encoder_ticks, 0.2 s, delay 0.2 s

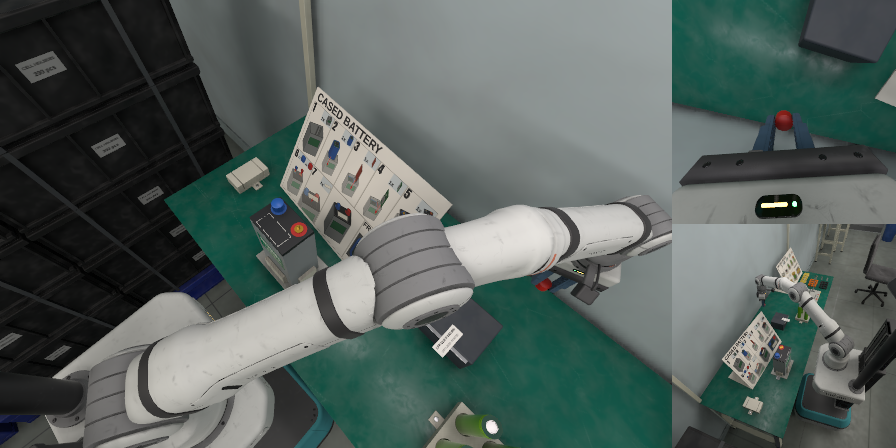R joints 30 57 52 0 71 -45, 684 -357 928, 0 0 -100, -27 96 0, 24. Torso joints 480. Base. Camera 228 -207 1537, 37 35 -86, 69 -73 0
2386,2694,2643,2047,2851,1533,24,480,0,0,2048

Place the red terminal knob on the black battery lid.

2349,2508,2842,2045,2843,1204,0,480,0,0,2048
